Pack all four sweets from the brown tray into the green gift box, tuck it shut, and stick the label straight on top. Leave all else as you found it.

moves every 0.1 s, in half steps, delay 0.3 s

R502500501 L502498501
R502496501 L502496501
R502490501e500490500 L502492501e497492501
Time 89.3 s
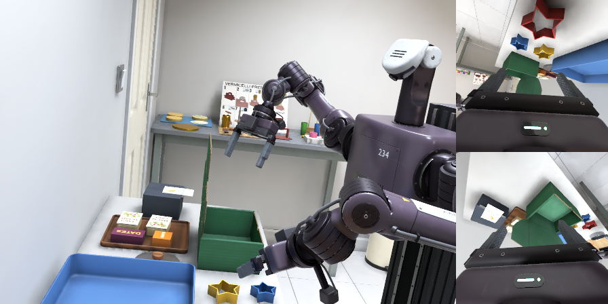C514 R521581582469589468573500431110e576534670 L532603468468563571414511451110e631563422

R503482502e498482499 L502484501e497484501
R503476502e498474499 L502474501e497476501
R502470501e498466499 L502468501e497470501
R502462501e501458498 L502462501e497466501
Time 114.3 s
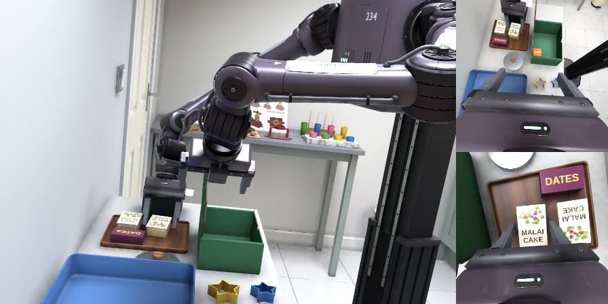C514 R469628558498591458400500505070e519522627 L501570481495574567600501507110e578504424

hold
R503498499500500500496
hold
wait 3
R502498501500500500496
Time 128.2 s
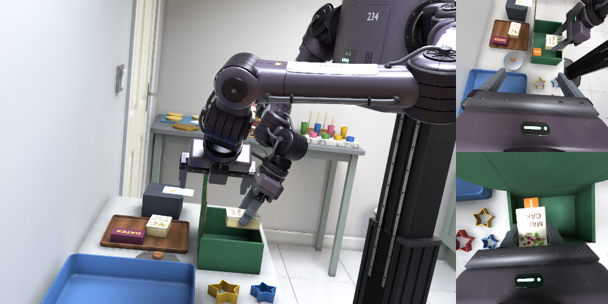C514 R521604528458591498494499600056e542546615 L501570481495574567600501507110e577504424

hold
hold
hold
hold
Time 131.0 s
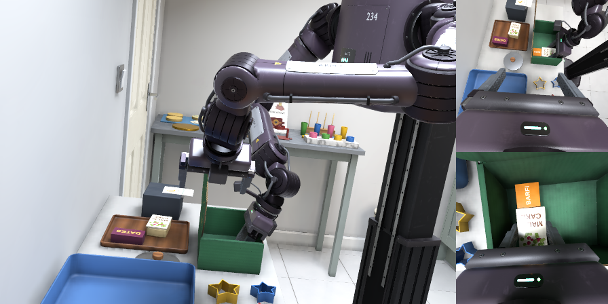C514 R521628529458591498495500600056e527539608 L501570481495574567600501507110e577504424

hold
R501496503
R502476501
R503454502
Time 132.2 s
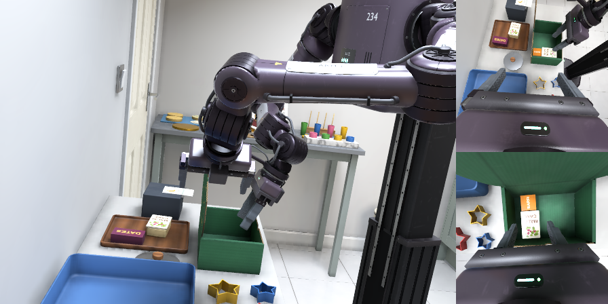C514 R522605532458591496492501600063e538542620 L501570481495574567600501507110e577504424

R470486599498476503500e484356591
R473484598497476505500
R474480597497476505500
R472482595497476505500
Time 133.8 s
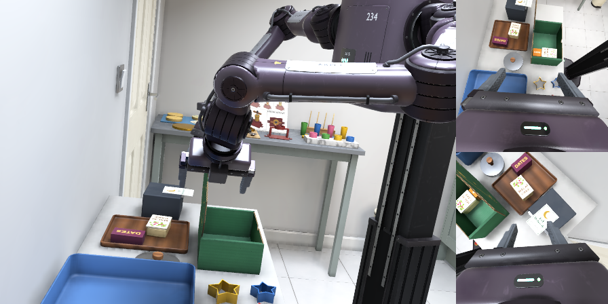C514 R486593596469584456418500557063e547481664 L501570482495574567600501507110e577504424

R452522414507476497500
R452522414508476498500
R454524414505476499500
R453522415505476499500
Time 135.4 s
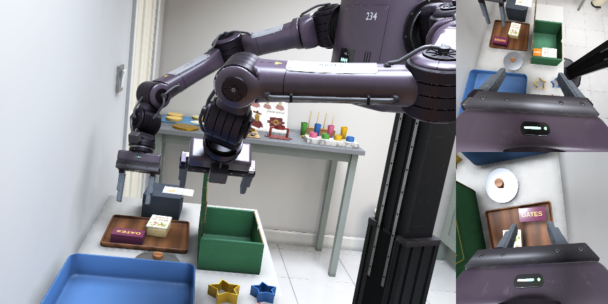C514 R452608546499590457400500501063e505506615 L501570481495574567600501507110e578503424

R505528489
R503526488
R503526488
R502528489
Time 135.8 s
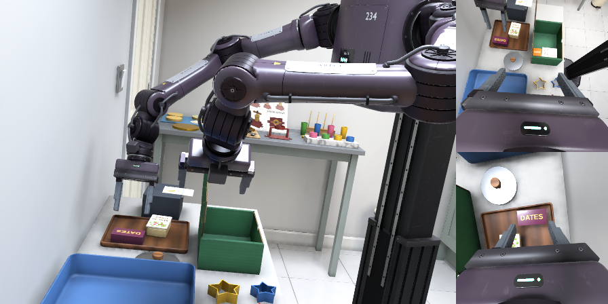C514 R452614543500591457400500501075e504509609 L501570481495574567600501507110e578503424

R503526488
R504526486
R503526488
R504522490
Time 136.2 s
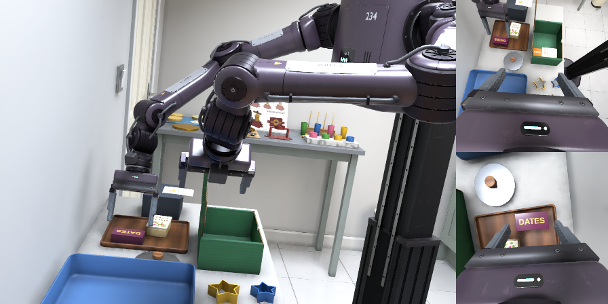C514 R452621540500590457400500501094e505513603 L501570481495574567600501507110e578503424

R503512495
hold
hold
hold
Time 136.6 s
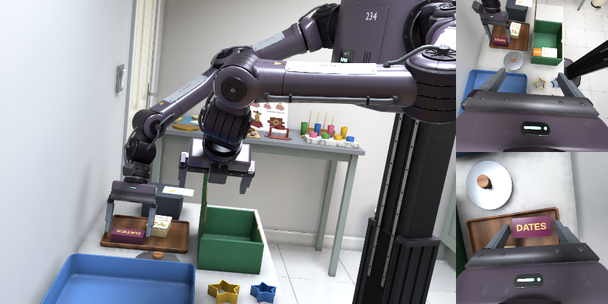C514 R451627537500590457400500501094e506517595 L501570481495574567600501507110e578503424

hold
hold
R506496501
hold
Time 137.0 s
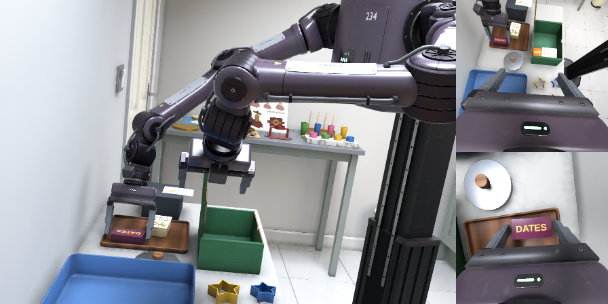C514 R451628537499590457400500501094e507518594 L501570481495574567600501507110e578503424

R505496503
hold
hold
R504496500500500500496
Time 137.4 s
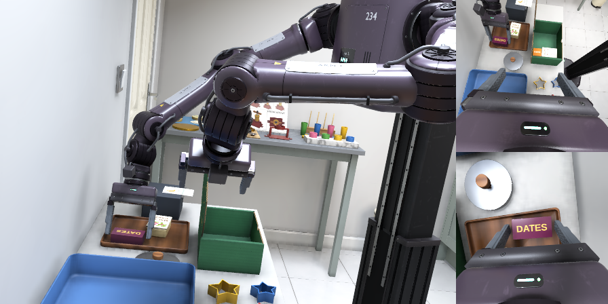C514 R452627537499590457400500501094e506518595 L501570481495574567600501507110e578503424

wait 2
R503498502
hold
R506498501500500500496
hold
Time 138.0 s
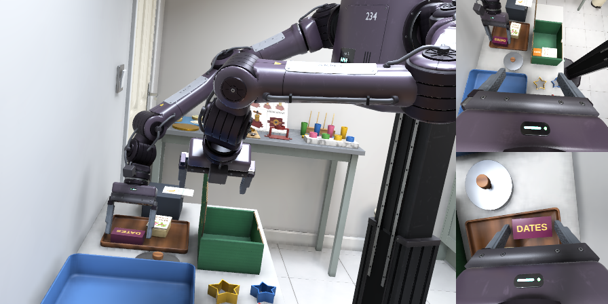C514 R452627537499591457400500501090e506518595 L501570481495574567600501507110e578503424

R503498502500502500496
hold
R503496502500500500496
hold
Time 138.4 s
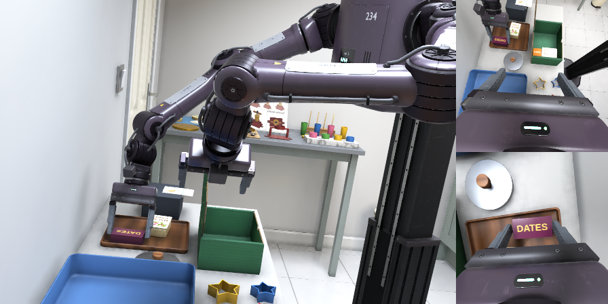C514 R452627537500591458400500501082e506518595 L501570481495574567600501507110e578503424

R504496500500500500496
hold
hold
R503492502
R503468502
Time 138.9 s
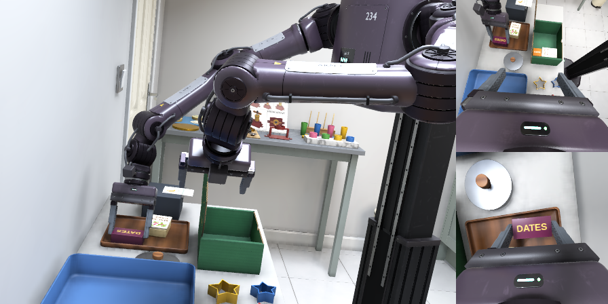C514 R452627537500591458400500502079e506518595 L501570481495574567600501507110e578503424

R506444506500500500506e485464540
R511432528500506500500
R521430550500514500500
R530440574500522500500
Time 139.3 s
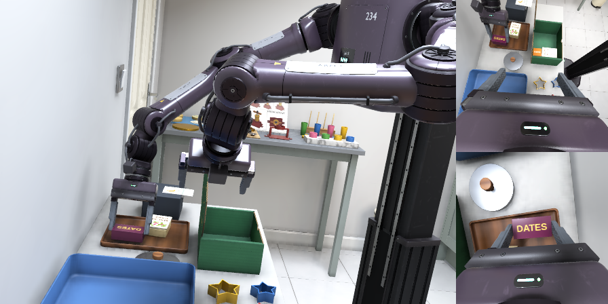C514 R452623537499591458400500502079e506516598 L501570481495574567600501507110e578503424

R536452590498526499500
R538460596498526499500
R537462593500526500500
R537460593500528500500
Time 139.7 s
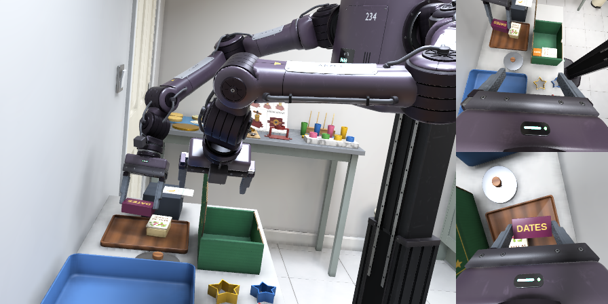C514 R456609550493591459401500515078e507507620 L501570481495574567600501507110e578504424

R539460594500528500500
R539462594500526500500
R541464593500528500500
R552470588500530500500
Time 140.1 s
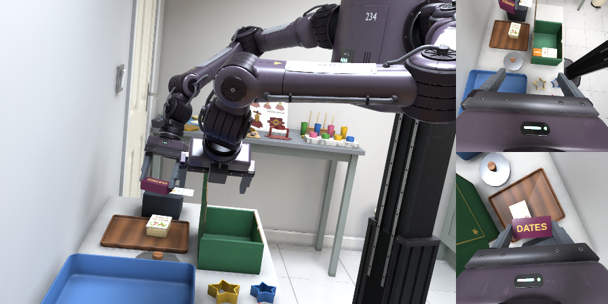C514 R464601572485591461407500536078e519500643 L501570481495574567600501507110e578504424

R566480580500532500500
R580496565500532500500
R591510551500532500500
R597522533500530500500
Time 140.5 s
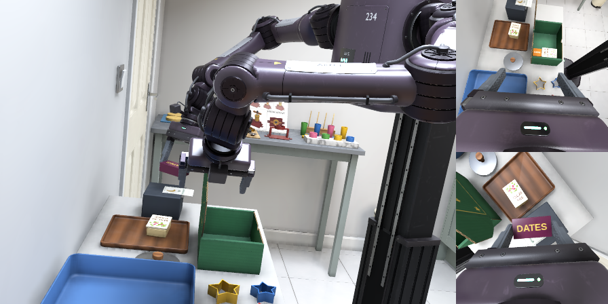C514 R474594592476591465417500556078e535489658 L501570482495574567600501507110e578504424

R598528515500530500500
R592528488500532500500
R578524464500536500500
R555516433500536500500
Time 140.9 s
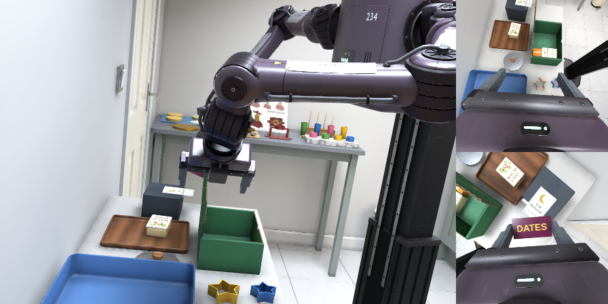C514 R494597602468591472434500575078e548480664 L501570482495574567600501507110e577504424

R532506409500534500500
R511498397500530500500e431574460
R501494395500528500500
R496492399500526500500
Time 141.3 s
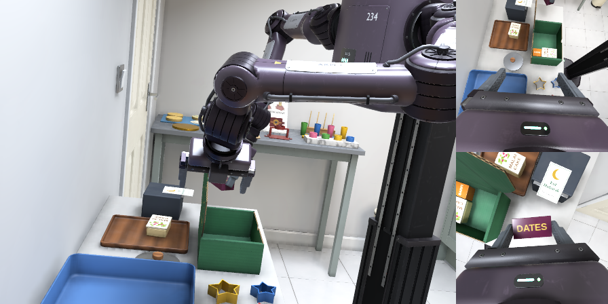C514 R509602592462591482456500590078e545484663 L501570482495574567600501507110e577504424

R498494403500526500500
R497492409502526501500e450604406
R498492412502524501500e488628401
R500504427500520500500e514616412
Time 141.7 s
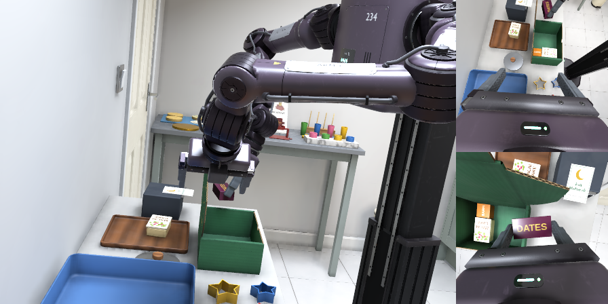C514 R509601569460591490477500597078e529500651 L501570481495574567600501507110e577504424

R503524457500514500500
R504530482500508500500
R502516497
hold
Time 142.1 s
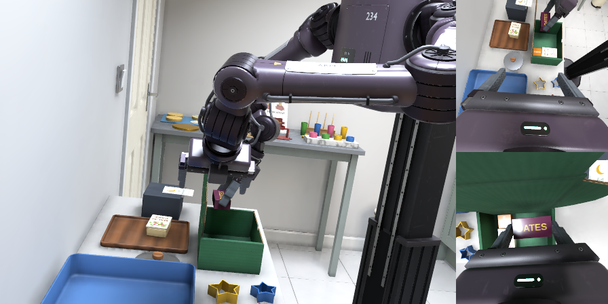C514 R508601551458591497493500600078e525525631 L501570481495574567600501507110e578503424

hold
hold
hold
hold
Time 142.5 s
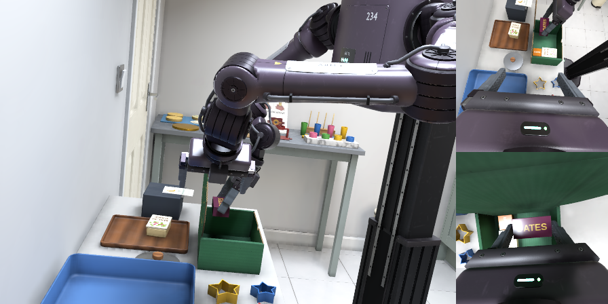C514 R508605550458591498495500600078e525528628 L501570481495574567600501507110e578504424

R503500499
R503502499
hold
hold
hold
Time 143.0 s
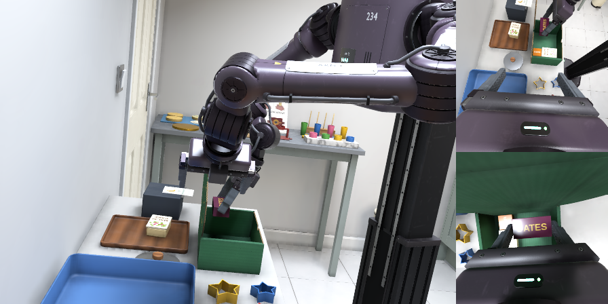C514 R508605549458591498495500600078e525528628 L501570481495574567600501507110e577504424

R494518499
R485538498500502500500
R479546499
R482548498499502502500
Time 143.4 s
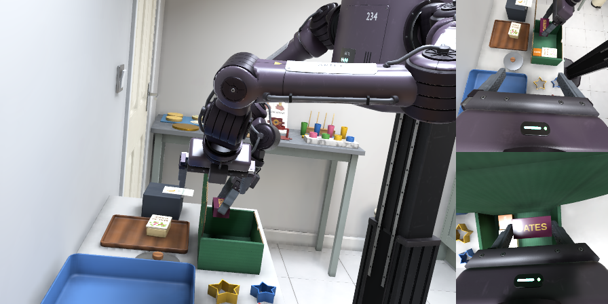C514 R508606549458591498495500600078e525528628 L501570481495574567600501507110e577504424

R487544499e483494482
R493538500e485496482
R497534501e491500485
R500532500e495504485
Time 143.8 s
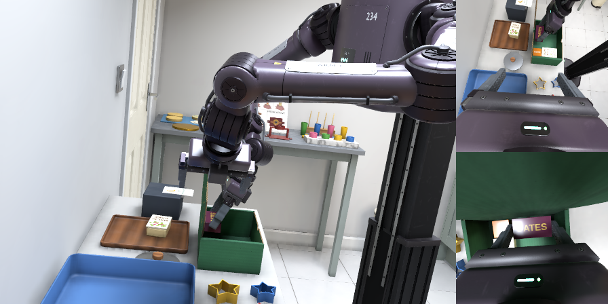C514 R504616548458591499497500600078e522526626 L501570481495574567600501507110e577504424

R502526501e496504488
R502520501
R502516501
R502514501
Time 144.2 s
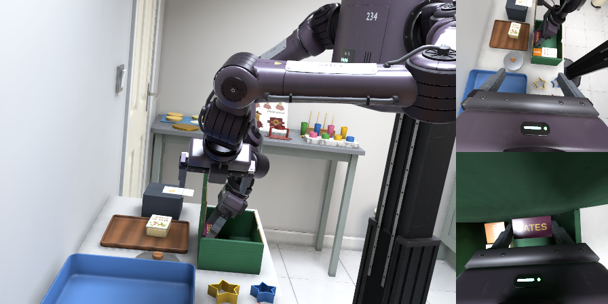C514 R503624548457590499497500600078e519526623 L501570481495574567600501507110e578504424

R503508502
hold
hold
R502500501500500500510
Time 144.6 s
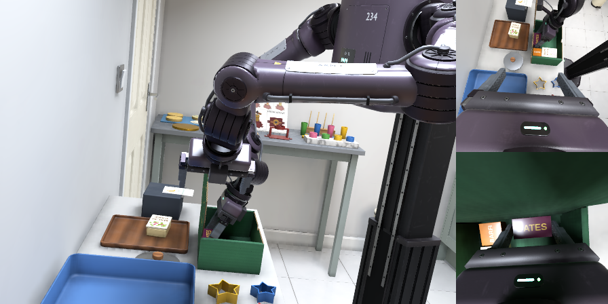C514 R503628548457590499497500600079e519526621 L501570481495574567600501507110e578504424

R502500501500500500509
hold
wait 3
R502496501
R502476501
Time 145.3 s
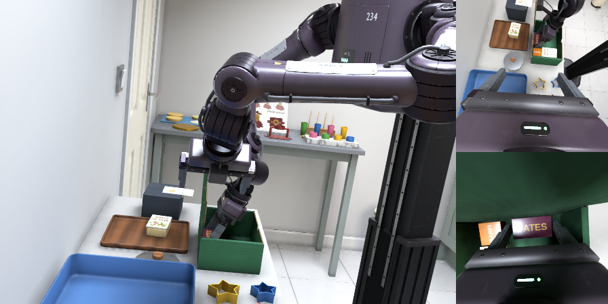C514 R503628548457590499497500600088e519526621 L501570481495574567600501507110e577504424

R502454501
R506438501e507494519
R511426505e511496521
R512416514500496500500e516494531
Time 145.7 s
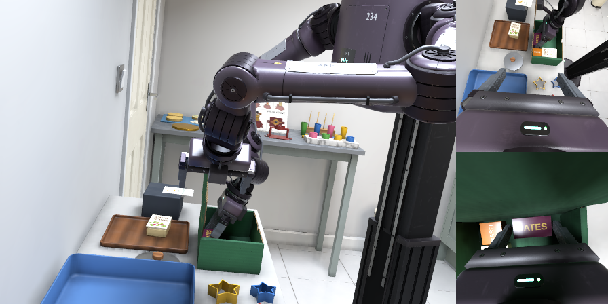C514 R503626548457590499497500600087e519526622 L501570481495574567600501507110e577504424

R515416530501492503500e516484543
R512438554500484504500
R509464573499476506500
R508478582499474506500
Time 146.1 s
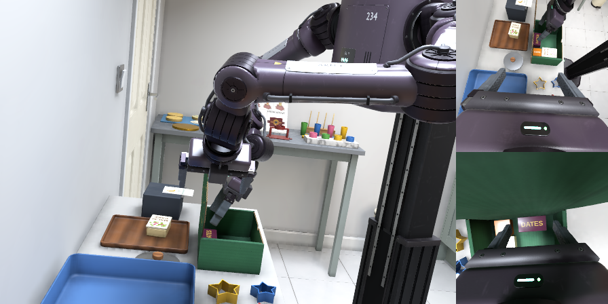C514 R505610550458591498495500600087e522524628 L501570481495574567600501507110e578504424

R508480582499474506500
R508480582498474508500
R508480587498470511500
R505478592498468511500
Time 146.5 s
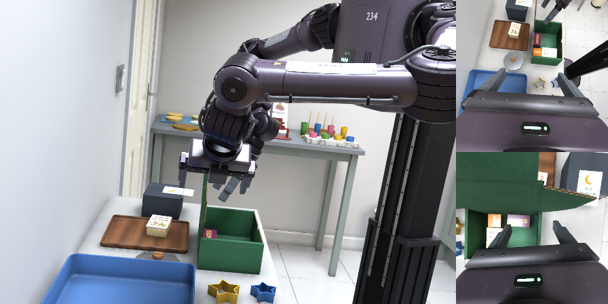C514 R506600564455589490480500598087e525506646 L501570481495574567600501507110e577503424

R502476593498468511500
R496476584499466509500
R482480568499464506500
R465484549499464506500e544470508
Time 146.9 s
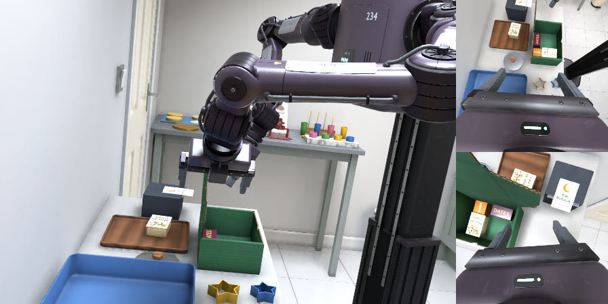C514 R507596584453586479459500591087e542487661 L501570481495574567600501507110e577503424

R447486529500466504500e520494503
R434488509499466502500
R422492490500466500500
R413496473500466500500
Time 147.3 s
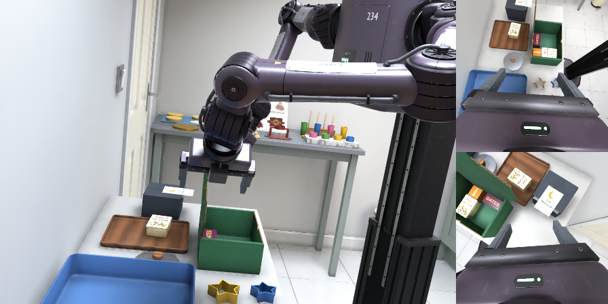C514 R503591599456583466436497577087e556474666 L501570482495574567600501507110e577504424

R416502461503466499500
R425510450507466497500
R442520441510468495500
R460526436513470494500
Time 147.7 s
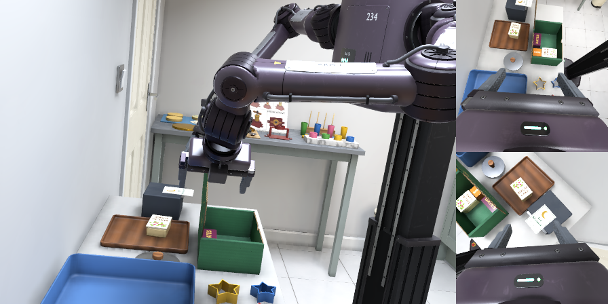C514 R486590598466582454418497557087e550479665 L501570482495574567600501507110e577504424

R476534432515470495500
R490542428518470494500e419542434
R495544427520472494500
R495540431519474495500
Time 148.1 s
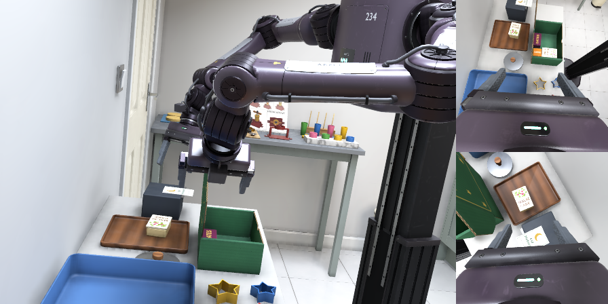C514 R472594585481586453406498534087e533490657 L501570482495574567600501507110e577504424

R500534446516480496500
R501522463511486497500
R502508482
hold
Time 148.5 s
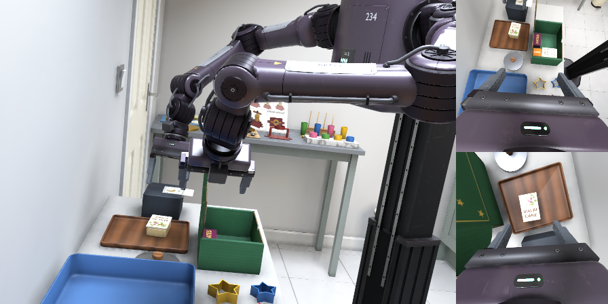C514 R469604570495593463401499512087e517499641 L501570481495574567600501507110e578504424

hold
R503498502500500500500
R503506499500500500483
R502522492
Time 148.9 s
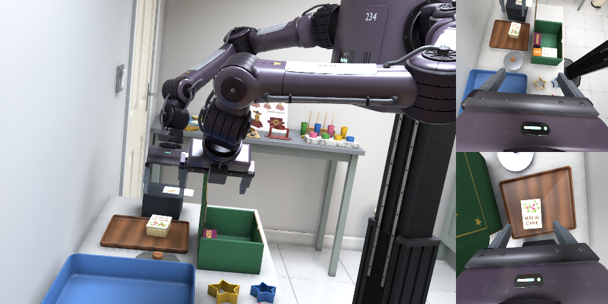C514 R469607564498594467400500505087e513501635 L501570481495574567600501507110e578504424

R501538487
R500546484
R502548485
R503538488502500501500
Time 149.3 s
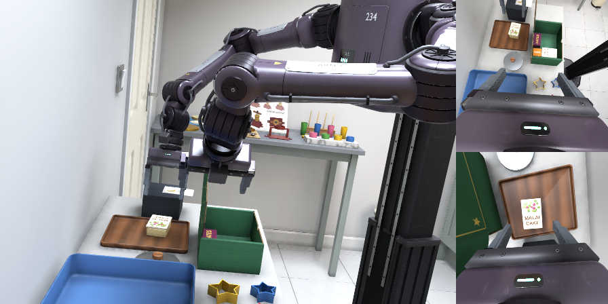C514 R469610564498594467400500505087e513502634 L501570481495574567600501507110e578504424

R502530489
R502526489
R504526490
R501524491
